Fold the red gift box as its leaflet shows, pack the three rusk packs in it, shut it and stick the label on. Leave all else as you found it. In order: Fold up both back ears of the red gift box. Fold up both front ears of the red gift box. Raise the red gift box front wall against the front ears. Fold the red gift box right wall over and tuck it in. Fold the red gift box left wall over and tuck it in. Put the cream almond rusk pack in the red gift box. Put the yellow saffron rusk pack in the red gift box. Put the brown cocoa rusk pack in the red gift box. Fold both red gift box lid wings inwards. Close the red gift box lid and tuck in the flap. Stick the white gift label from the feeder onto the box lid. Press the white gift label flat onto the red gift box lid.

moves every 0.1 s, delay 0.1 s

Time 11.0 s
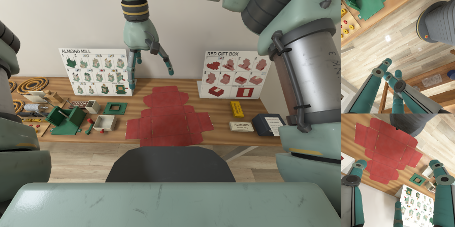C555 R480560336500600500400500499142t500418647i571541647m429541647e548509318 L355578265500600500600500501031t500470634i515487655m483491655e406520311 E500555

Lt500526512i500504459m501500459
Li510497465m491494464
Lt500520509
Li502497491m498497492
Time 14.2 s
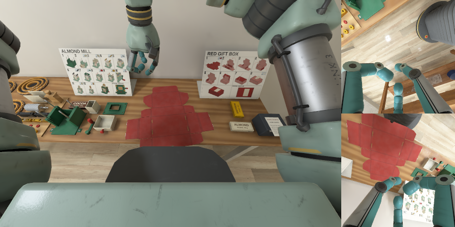C555 R479563341493600504401493511010t500500646i517509609m484509609e551512320 L355578265500600500600500501010t500500647i516491609m483491609e406520311 E500555

R495510517504515511500
R495510520504516513500
R494510521505517514500
R493510523505517516500
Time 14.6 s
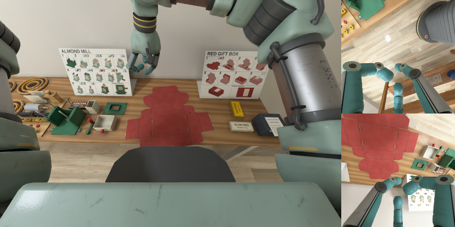C555 R476567348480597511407477530010t500500646i517509609m484509609e556519322 L355578265500600500600500500010t500500647i516491609m483491609e406520311 E500555

R493510524505518517500
R493509525504518519500e516523506
R493507527504518521500e518523505
R493505527504517523500e520525504
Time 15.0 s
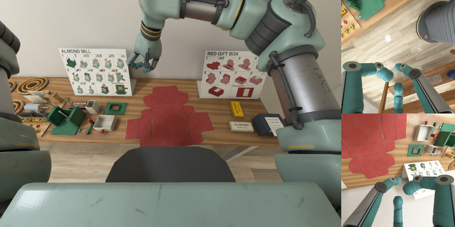C555 R472571357464591522423458547010t500500646i517509609m484509609e562526324 L355578265500600500600500501010t500500647i516491609m483491609e406520311 E500555

R494504526505516524500e519527504
R494502525504515525500e520530503
R495498523504514527500e521531502
R496496521504512528500e521534501
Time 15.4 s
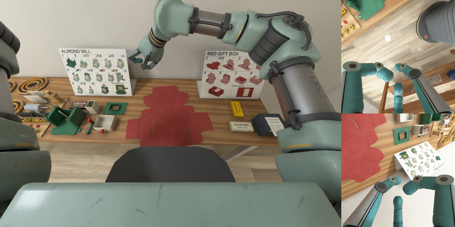C555 R469572367445576535449436558010t500500646i517509609m484509609e569535325 L355578265500600500600500501010t500500647i516491609m483491609e406520311 E500555

R498493518504511529500e523534499
R500491513503508530500e524532497
R502488508503505530500e524532496
R505486503504502529500e524532494 Le502502502
